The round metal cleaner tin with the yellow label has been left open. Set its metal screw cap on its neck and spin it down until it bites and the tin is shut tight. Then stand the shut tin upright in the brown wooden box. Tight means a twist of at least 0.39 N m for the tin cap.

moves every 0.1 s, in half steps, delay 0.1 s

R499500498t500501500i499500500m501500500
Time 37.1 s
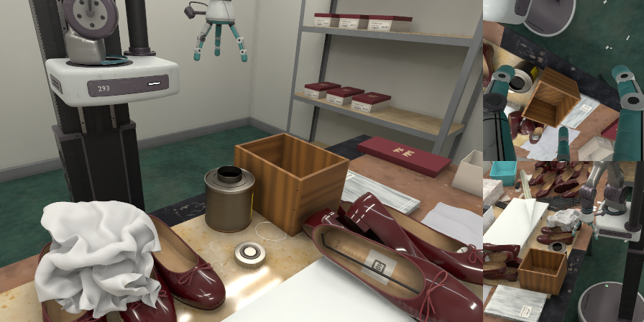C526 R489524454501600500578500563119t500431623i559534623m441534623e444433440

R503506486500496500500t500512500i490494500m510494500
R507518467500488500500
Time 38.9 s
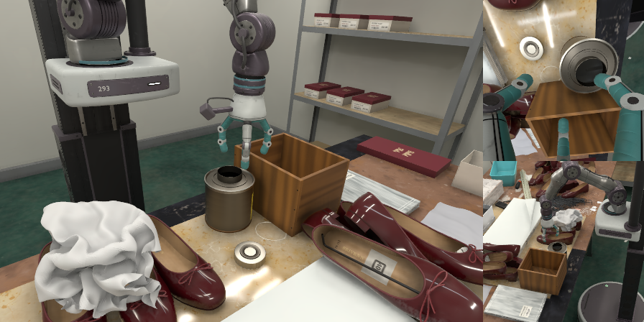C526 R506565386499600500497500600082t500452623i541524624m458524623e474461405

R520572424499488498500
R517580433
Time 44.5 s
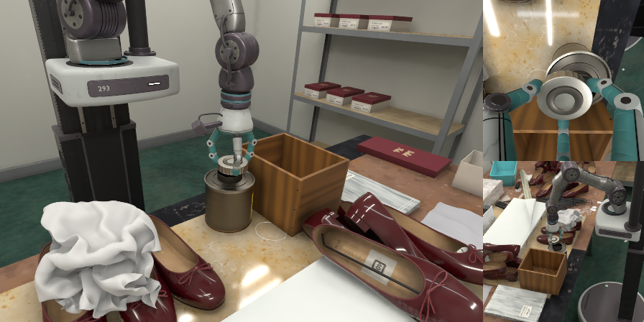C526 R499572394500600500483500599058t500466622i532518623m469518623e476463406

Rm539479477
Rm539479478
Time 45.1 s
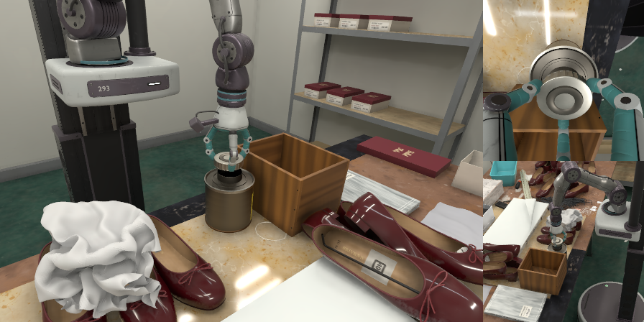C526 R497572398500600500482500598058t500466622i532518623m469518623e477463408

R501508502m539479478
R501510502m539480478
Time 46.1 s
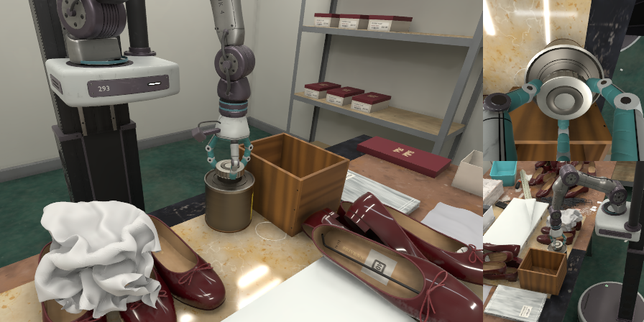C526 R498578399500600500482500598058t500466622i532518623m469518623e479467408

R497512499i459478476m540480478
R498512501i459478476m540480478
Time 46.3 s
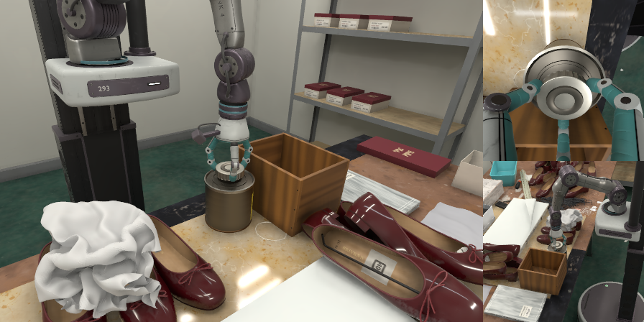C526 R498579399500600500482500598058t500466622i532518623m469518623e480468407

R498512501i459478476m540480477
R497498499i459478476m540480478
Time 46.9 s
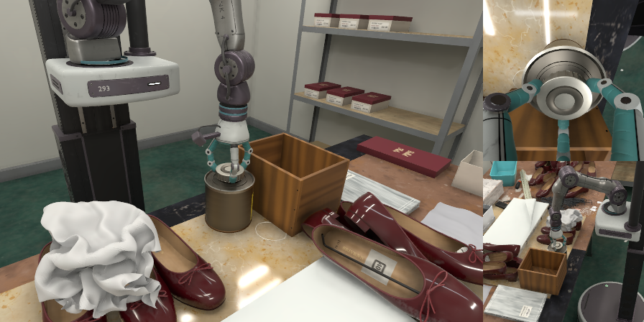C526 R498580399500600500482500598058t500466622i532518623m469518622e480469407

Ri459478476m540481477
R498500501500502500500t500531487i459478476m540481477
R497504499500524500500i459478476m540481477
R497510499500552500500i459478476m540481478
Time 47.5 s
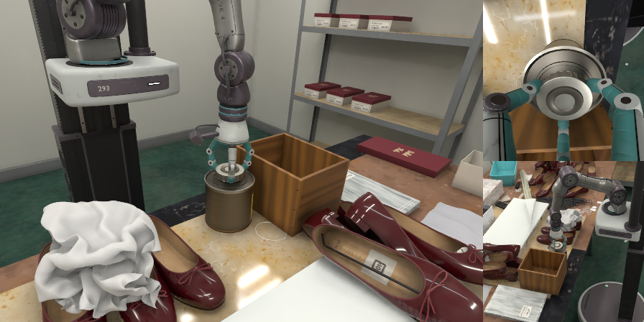C526 R498580399500600500499500600058t500465622i532518623m469518622e480469407

R497514499500614500500i460478477m540481478
R497514499500616500500
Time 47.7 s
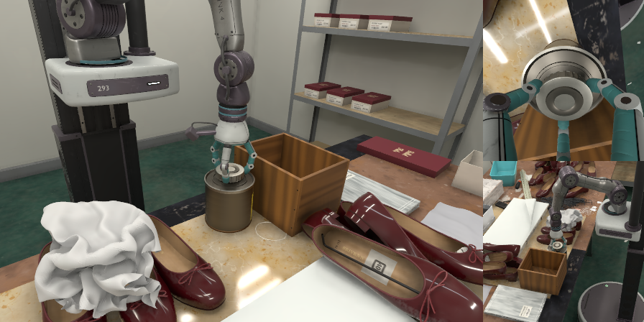C526 R498580399500600500532500595058t500465622i532518622m469518622e480469407

R497514499500616500500
R497514499500616500500
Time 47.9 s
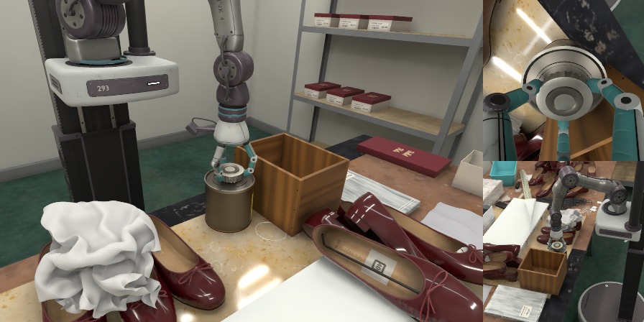C526 R498580399500600500566500575058t500465622i532518622m469518622e480469407

R497514499500618500500
R497514499500618500500
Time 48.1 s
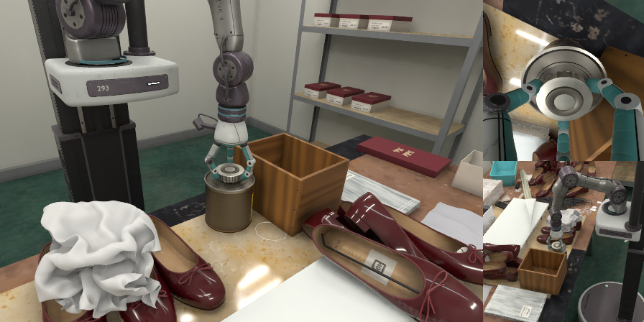C526 R498580399500600500590500543058t500465622i532518622m469518622e480469407

R497514499500616500500
R497514499501616502500
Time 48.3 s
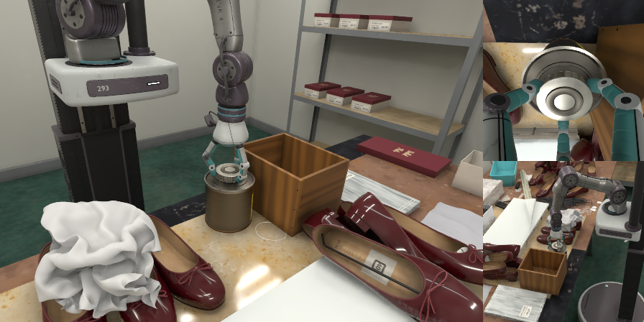C526 R498580399500600500600500504058t500465622i532518622m469518622e480469407

R497514499501616502500
R497514499500616500500
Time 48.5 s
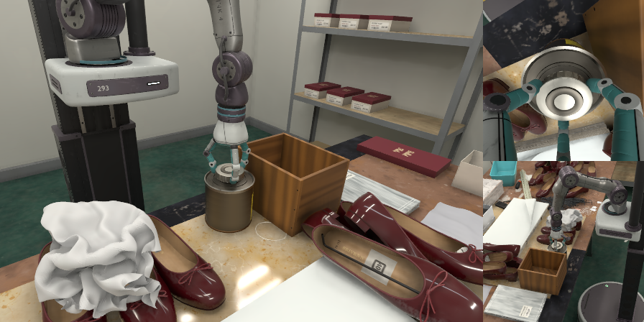C526 R498580399500600500594500465058t500465622i532518622m469518622e480469407

R497514499500616500500
R497516499500616500500
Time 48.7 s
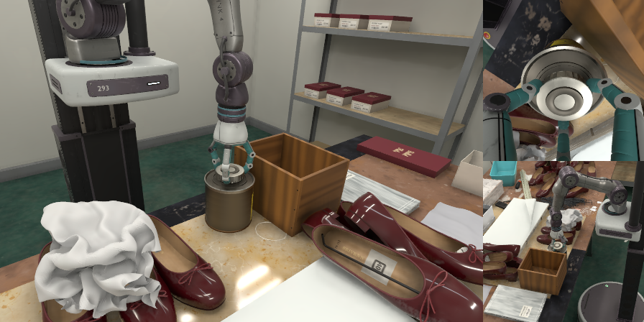C526 R498580399500600500572500431058t500465622i532518622m469518622e480469407

R497516499501618502500
R498514501501618502500
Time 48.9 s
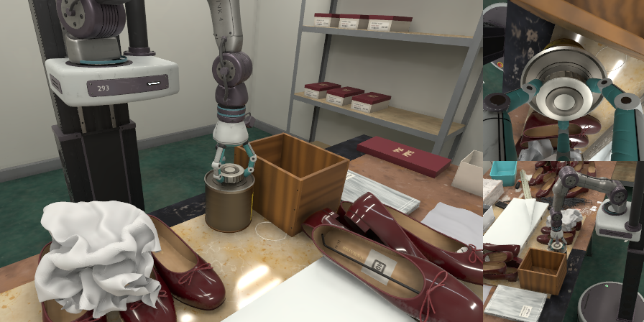C526 R498581399501600500540499408058t500465622i532518622m469518622e480470407

R498514501501616502500
R497516499500616500500
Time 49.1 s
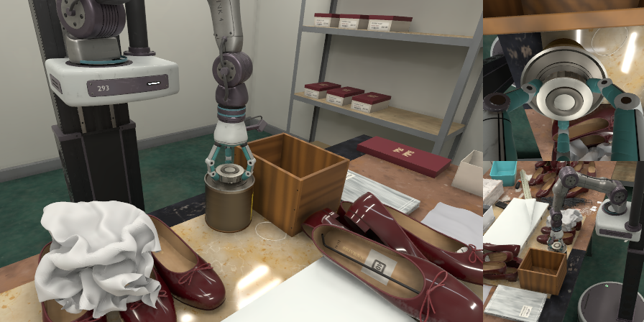C526 R498581399500600500500500400058t500465622i532518622m469518622e481470407

R497516499500612500500
R497514499501608502500
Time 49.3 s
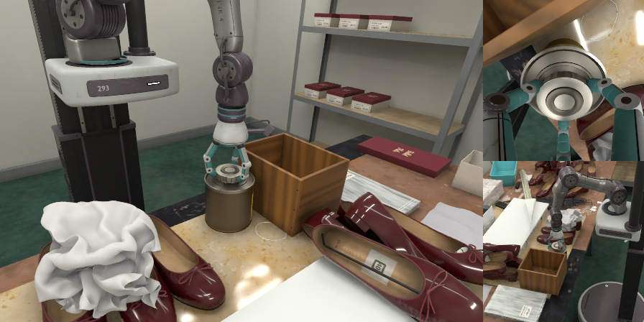C526 R498581399501600500461500408058t500465622i532518622m469518622e481470407

R497514499501600502500
R497514499501592502500
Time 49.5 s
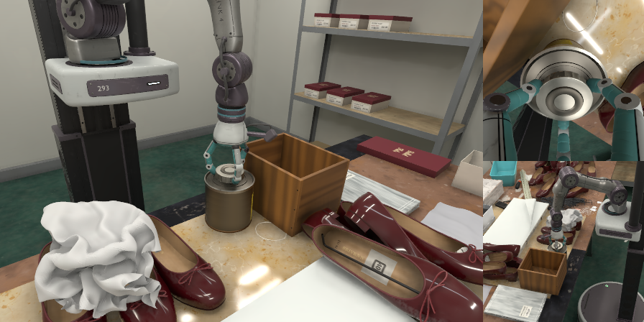C526 R498581399501600500430500428058t500465622i532518622m470518622e481470407

R497516499501580502500
R497514499501568502500
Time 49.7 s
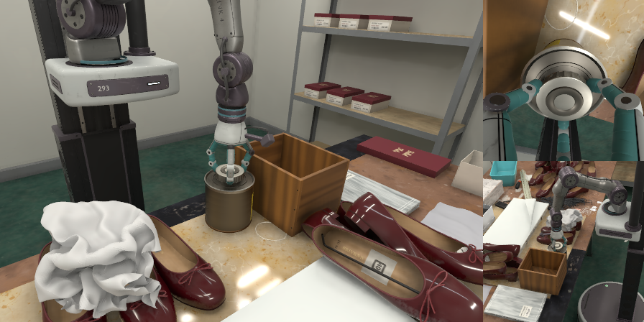C526 R498581399500600500411500454058t500465622i532518622m470518622e481470407

R497514499501556502500
R497516499500548500500
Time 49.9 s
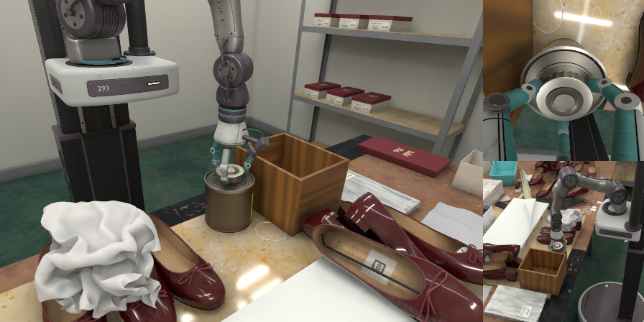C526 R498581399500600500403500475058t500465622i532518622m470518622e481470407

R497516499500532500500
hold
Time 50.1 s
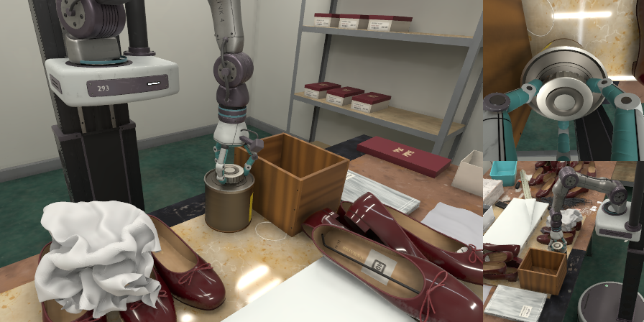C526 R498581399500600500400500491058t500465622i532518622m470518622e481470407

hold
R497492499501502504500
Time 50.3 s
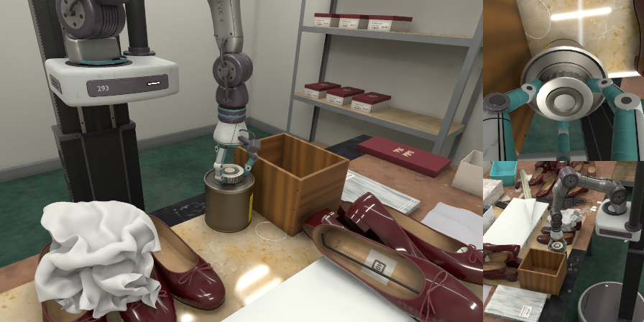C526 R498581399501600500400501496058t500465622i532518622m470518622e481470407

R499466498501498504500
R501434497501496502500
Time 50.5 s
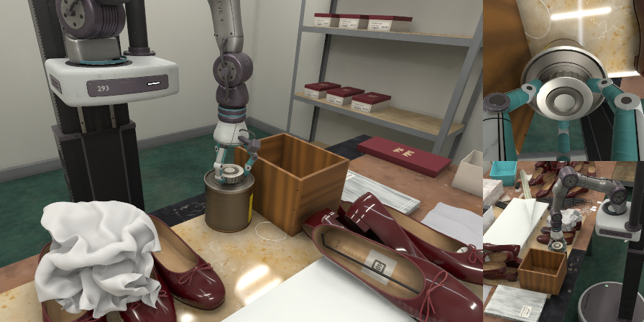C526 R498580400500600500400500495058t500465622i532518623m469518622e481469408

R497406499500496500500
R496392500500496500500
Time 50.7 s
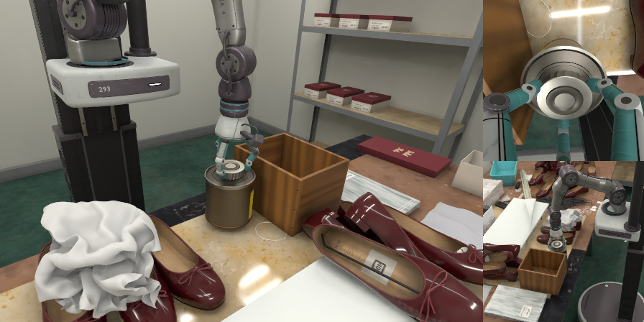C526 R499576399499600500400499493058t500465622i532518623m469518623e478465408

R497376499500496500500
R499374498500494500500
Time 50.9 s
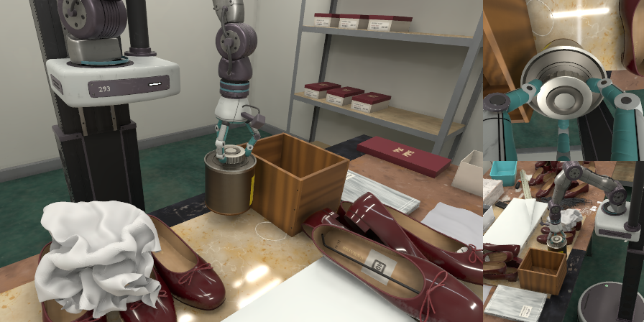C526 R498565399499600500400499492058t500465622i532518623m469518622e474457410

R502378499500494500500
R505384502500494500500
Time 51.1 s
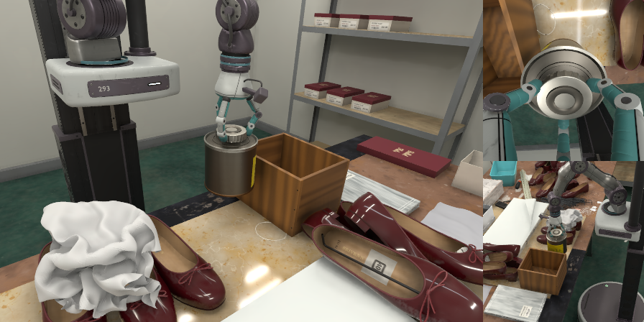C526 R498553399499600500400499490058t500465622i532518623m469518622e467449413

R515390507500494500500
R543422522500494500500
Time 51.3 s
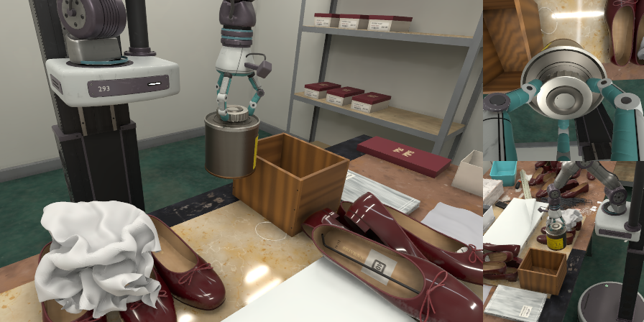C526 R499541399499600500401499488058t500465622i532518623m469518622e461444415

R573458539500494500500
R591490549500492500500
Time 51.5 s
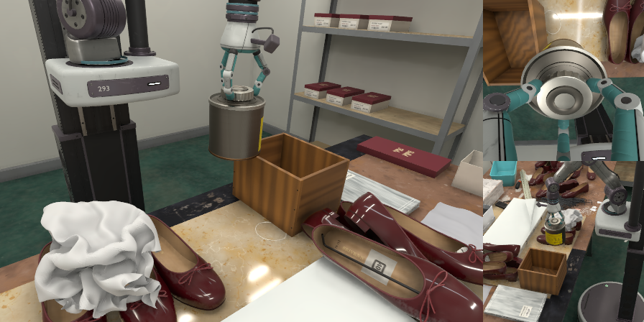C526 R502533401499600500401499486058t500465622i532518623m469518622e459442418

R594506550500492500500
R589514547
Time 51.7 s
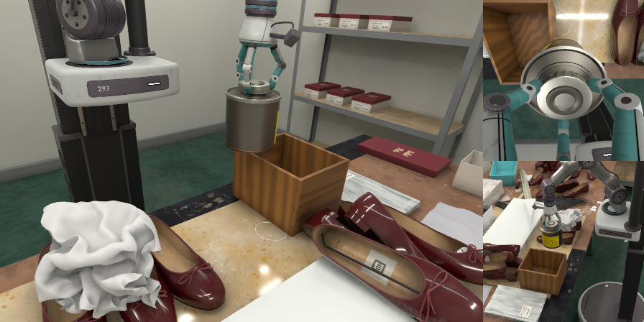C526 R512531406499600500401499484058t500465622i532518623m469518622e465445420

R581514544499496498500
R568510538499496498500
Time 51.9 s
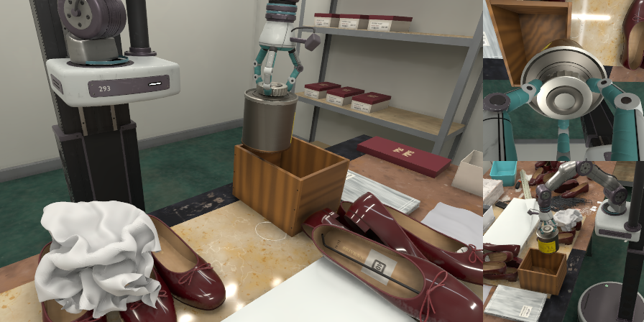C526 R521533410498600500402498482058t500465622i532518623m469518622e471451422

R555508532499496498500
R542504525499496498500
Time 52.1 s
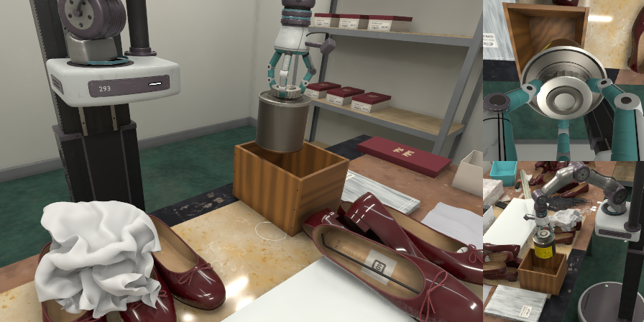C526 R529535414498600500402498480058t500465622i532518623m469518622e477457423

R531502518
R516498509
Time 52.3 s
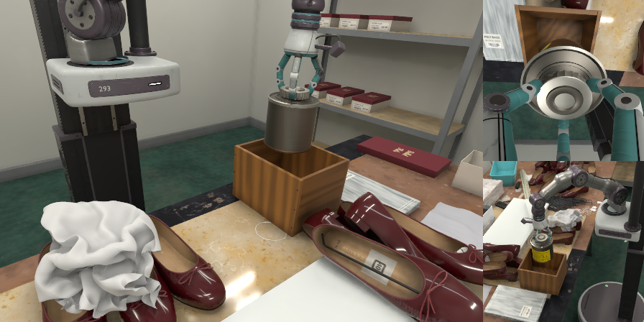C526 R534536417498600500402498479058t500465622i532518623m469518622e480461425

hold
hold
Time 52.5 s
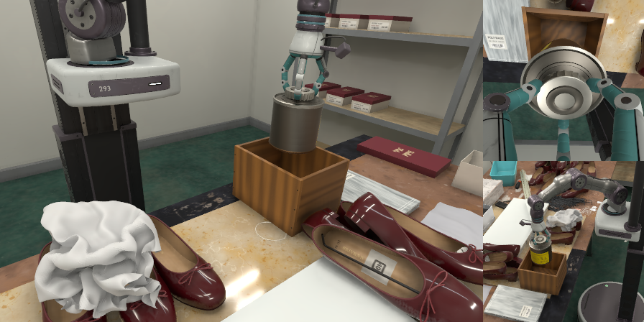C526 R537537418498600500402498478058t500465622i532518623m469518622e482464425

hold
hold
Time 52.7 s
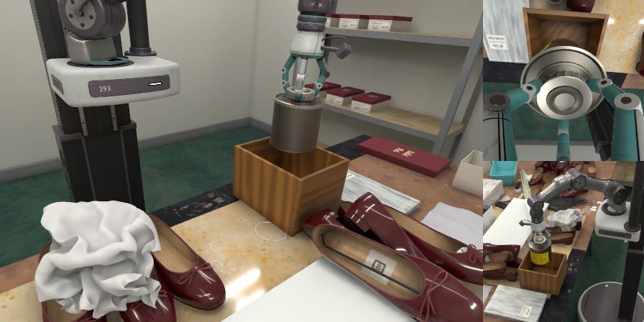C526 R537537418498600500402498478058t500465622i532518623m469518622e482464425

hold
R494494502
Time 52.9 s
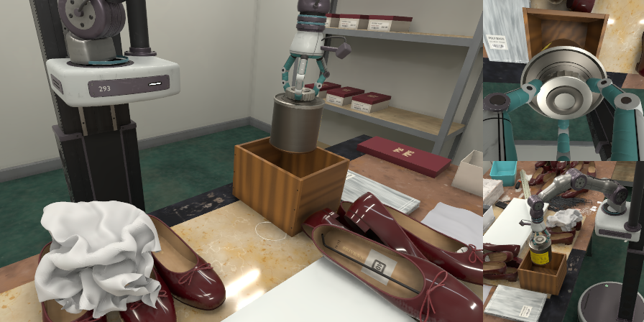C526 R537537418499600500402499478058t500465622i532518623m469518622e482464425

hold
hold
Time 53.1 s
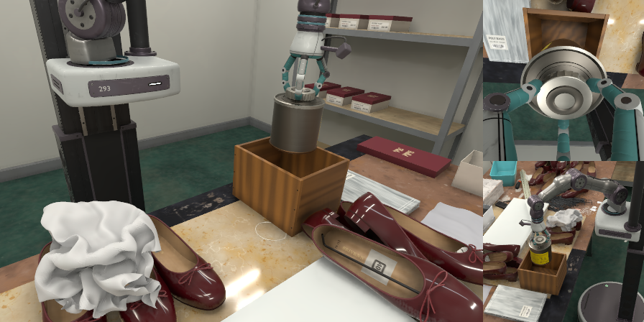C526 R537537418499600500402499478058t500465622i532518623m469518622e482464425

hold
hold
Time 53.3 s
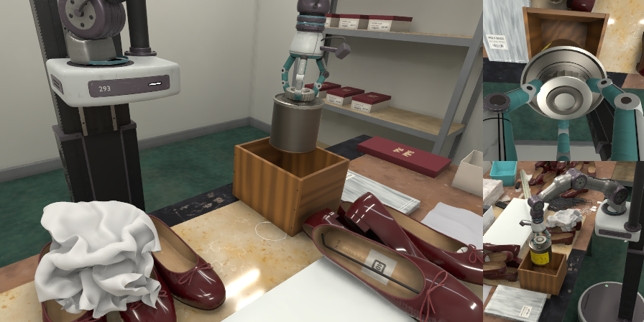C526 R537537418499600500402499478058t500465622i532518623m469518622e482464425

R497510499
R497532499
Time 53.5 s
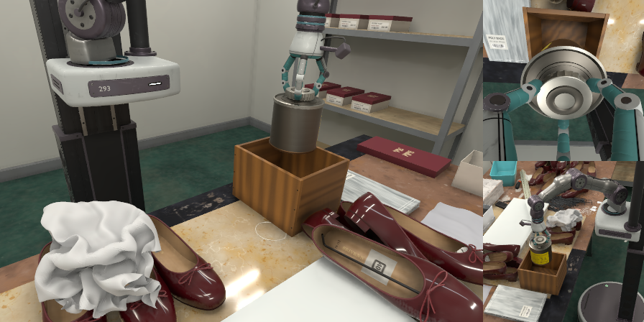C526 R537537418499600500402499478058t500465622i532518623m469518622e482464425

R497554499
R494566500
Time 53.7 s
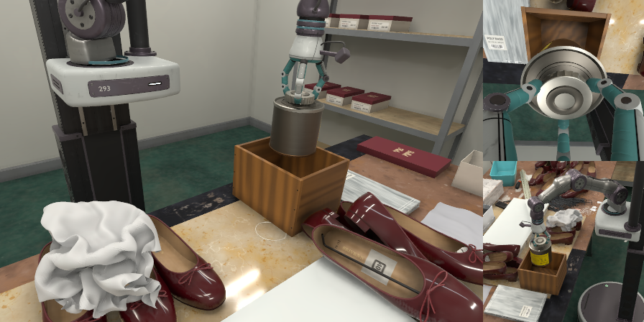C526 R537540418499600500402499478058t500465622i532518623m469518622e483465425

R493574503
R493576503
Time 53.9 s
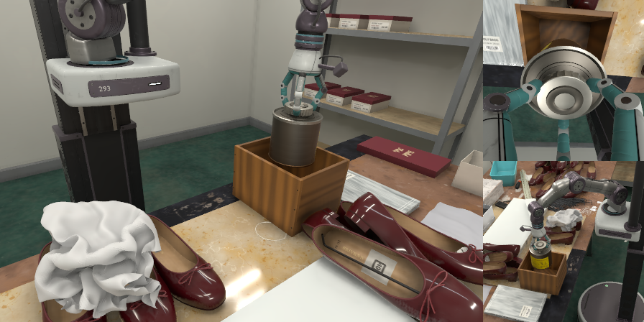C526 R537548418498600500402498478058t500465622i532518623m469518622e484468425

R494574502
R494570502
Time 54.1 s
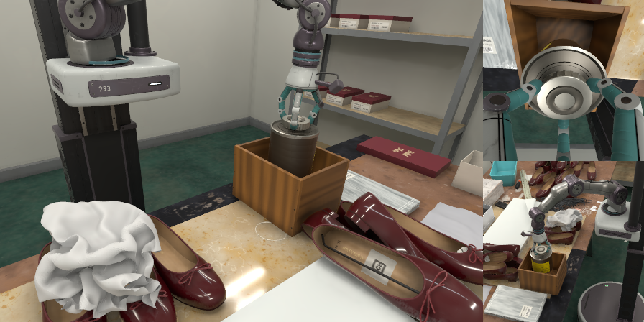C526 R537556418498600500402498478058t500465622i532518623m469518622e486472425

R494562502
R494554502
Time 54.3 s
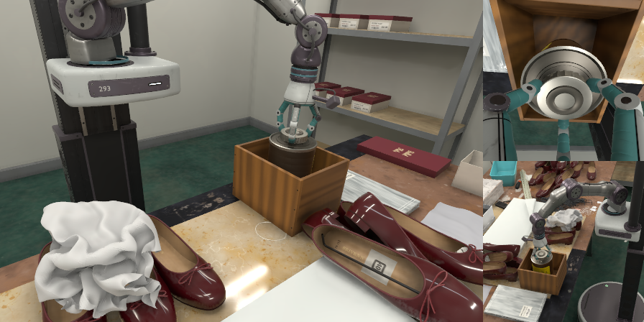C526 R536564418498600500402498478058t500465622i532518623m469518622e488477425

R494542502
R494530502
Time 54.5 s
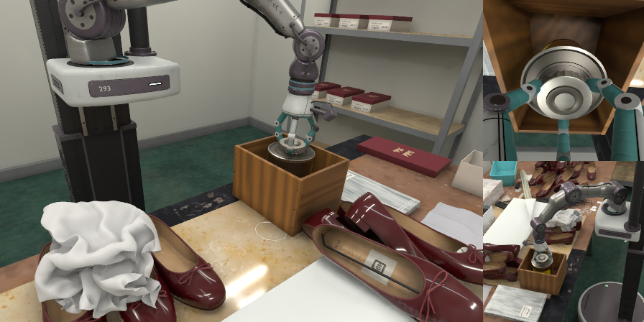C526 R536571418498600500402498478058t500465622i532518623m469518622e490481425

R496518500
R496512500
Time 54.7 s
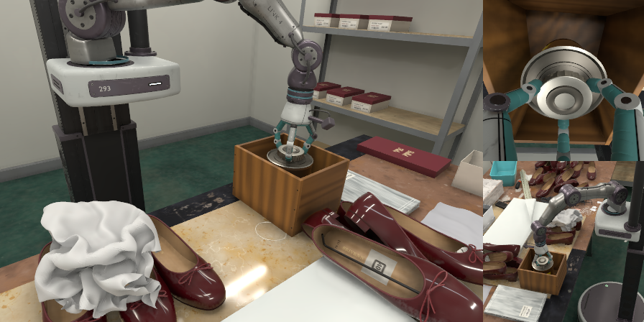C526 R536575418498600500402498478058t500465622i532518623m469518622e490484425

R496508500
R496504501
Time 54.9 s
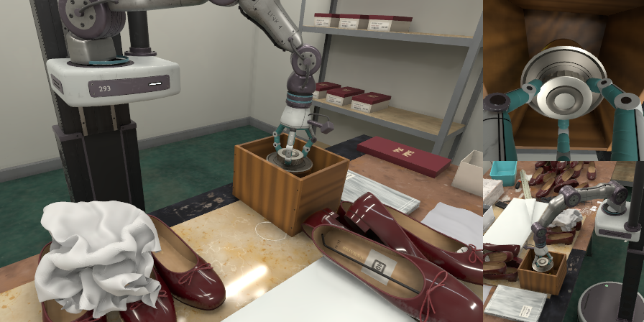C526 R536577418498600500402499478058t500465622i532518623m469518622e491485425

hold
hold
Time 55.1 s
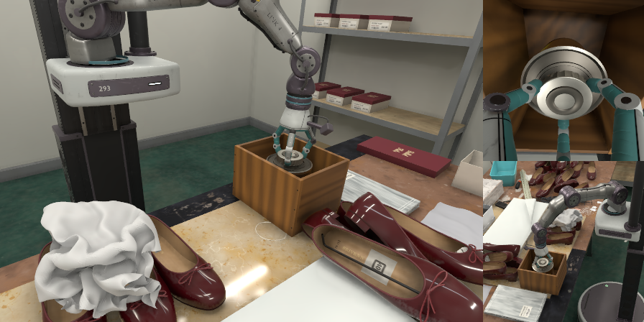C526 R536578418499600500402499478058t500465622i532518623m469518622e491486425

R496504500t500524492i468482486m531482486
Rt500509499i488493498m512493498
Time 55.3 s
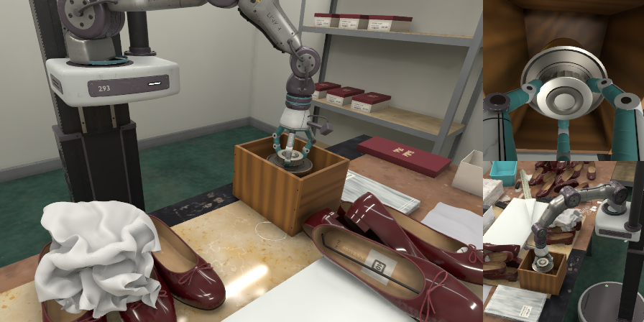C526 R536578418499600500402499478058t500465622i532518623m469518622e491486425

R496502500t500499500i501500500m499500500
Rt500497500i502501500m498501500
